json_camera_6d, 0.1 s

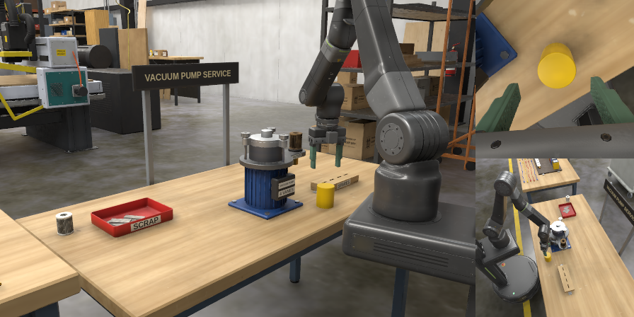R 287 18 1415, 0 97 25, 97 -6 23, 76. Base. Camera 514, 0 -97 -25
{"arm": {"position": [0.287, 0.018, 1.415], "rotation": [-0.236, -0.243, 0.941, 0.972, -0.056, 0.230], "gripper": 0.076}, "base": [0.000, 0.000, 0.000]}

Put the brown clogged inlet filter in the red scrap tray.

{"arm": {"position": [0.276, -0.032, 1.415], "rotation": [-0.235, -0.242, 0.941, 0.972, -0.057, 0.228], "gripper": 0.066}, "base": [0.000, 0.000, 0.000]}
